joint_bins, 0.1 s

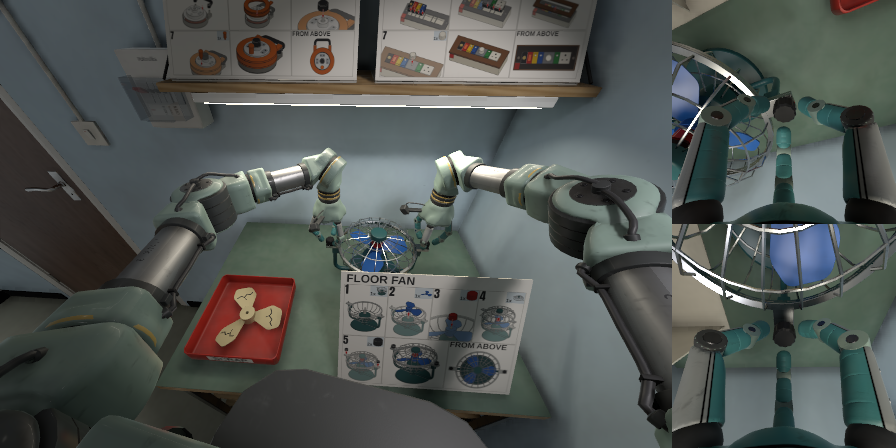R joints 98 12 -121 50 -90 86 -151, 651 -145 1045, 0 0 -100, 93 -37 0, 36, tips 0 -26 146, 23 13 146, -22 13 146. L joints 84 24 -85 72 -132 110 122, 600 149 1045, 0 0 -100, -34 94 0, 36, tips 0 26 146, 23 -13 147, -22 -13 147. Torso joints 496. Base. Head 13 41. Camera 111 19 1539, 74 17 -66, 22 -98 0

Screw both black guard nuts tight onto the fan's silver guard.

128 128 128 128 128 128 128 49 128 128 128 128 128 128 128 128 128 128 128 128 128 129 127 127 46 128 128 128 127 128 128 128 128 128 128 128 128 128 128 128
